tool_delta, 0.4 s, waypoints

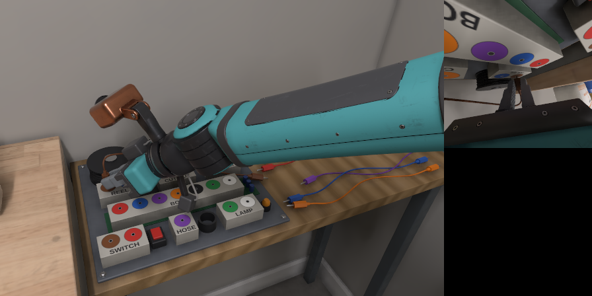R -179 412 480, -77 58 25, -31 0 -95, 12. Camera 461, 3 57 82, 100 -5 0

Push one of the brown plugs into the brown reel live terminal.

R511500507500501500488
